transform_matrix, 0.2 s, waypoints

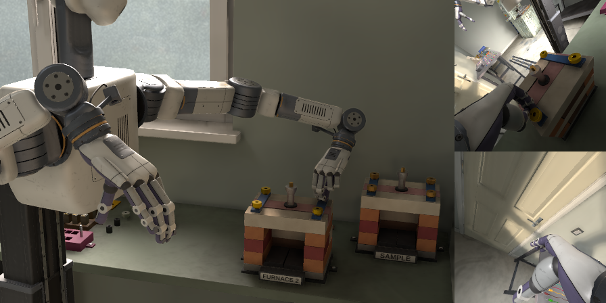R 421 -383 490, 0 0 -100, 100 0 0, 96, tips 15 -12 123, 21 106 124, 4 106 125, -13 107 122, -28 104 102. L 446 572 205, 0 -1 -100, 25 97 -1, 0, tips 6 -54 116, 23 -59 125, 6 -59 125, -10 -43 56, -22 -42 51. Base. Camera 929 -1181 896, -39 87 -30, 91 41 0
right matrix: 0.001 1.000 -0.002 0.421 1.000 -0.001 0.002 -0.383 0.002 -0.002 -1.000 0.490; gripper: 0.096; thumb: 0.015 -0.012 0.123; index: 0.021 0.106 0.124; middle: 0.004 0.106 0.125; ring: -0.013 0.107 0.122; little: -0.028 0.104 0.102
left matrix: -0.969 0.247 0.004 0.446 0.247 0.969 -0.014 0.572 -0.007 -0.013 -1.000 0.205; gripper: 0.000; thumb: 0.006 -0.054 0.116; index: 0.023 -0.059 0.125; middle: 0.006 -0.059 0.125; ring: -0.010 -0.043 0.056; little: -0.022 -0.042 0.051
base: 0.000 0.000 0.000

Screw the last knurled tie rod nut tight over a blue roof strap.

right matrix: 0.001 1.000 -0.001 0.420 1.000 -0.001 0.001 -0.381 0.001 -0.001 -1.000 0.491
left matrix: -0.970 0.242 -0.001 0.443 0.242 0.970 -0.001 0.579 0.001 -0.001 -1.000 0.203; thumb: 0.015 -0.048 0.119; index: 0.022 -0.055 0.123; middle: 0.005 -0.055 0.122; ring: -0.010 -0.042 0.059; little: -0.021 -0.041 0.053
base: 0.000 0.000 -0.001
